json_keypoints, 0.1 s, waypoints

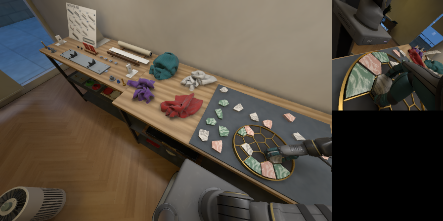R 382 -168 48, -10 -2 -99, -25 97 1, 53, tips 13 6 104, 17 70 106, 4 73 105. Base. Camera 1 195 635, 49 29 -82, 51 -86 0
{"arm": {"points": [394.0, -165.7, 167.3, 391.2, -203.1, 47.7, 373.2, -132.5, 48.2], "thumb": [12.9, 6.2, 104.4], "index": [17.4, 69.8, 105.5], "middle": [3.6, 73.4, 105.4]}, "base": [0.0, 0.0, 0.000]}

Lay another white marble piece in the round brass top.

{"arm": {"points": [394.2, -164.5, 161.4, 389.8, -195.4, 41.8, 375.1, -138.1, 42.2], "thumb": [13.3, 16.4, 104.5], "index": [17.1, 63.0, 105.3], "middle": [3.7, 69.3, 104.8]}, "base": [0.0, -0.5, 0.000]}
